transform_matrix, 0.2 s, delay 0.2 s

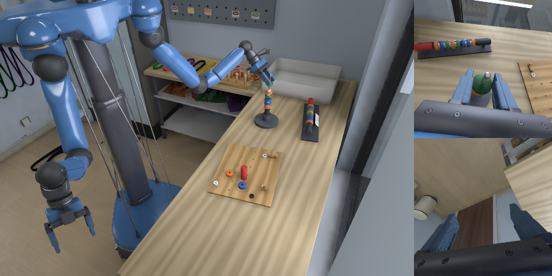R 548 -417 241, 35 -15 -93, 3 99 -15, 94. L 347 733 274, 69 17 -71, 24 -97 0, 35. Base. Camera 1205 -366 1003, -62 47 -63, 64 77 -6
right matrix: -0.937 0.028 0.347 0.548 -0.025 0.989 -0.148 -0.417 -0.348 -0.147 -0.926 0.241; gripper: 0.094
left matrix: 0.684 0.239 0.689 0.347 0.172 -0.971 0.166 0.733 0.709 0.005 -0.705 0.274; gripper: 0.035
base: 0.000 0.000 0.000

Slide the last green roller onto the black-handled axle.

left matrix: 0.684 0.240 0.689 0.347 0.172 -0.971 0.168 0.733 0.709 0.004 -0.705 0.246; gripper: 0.048
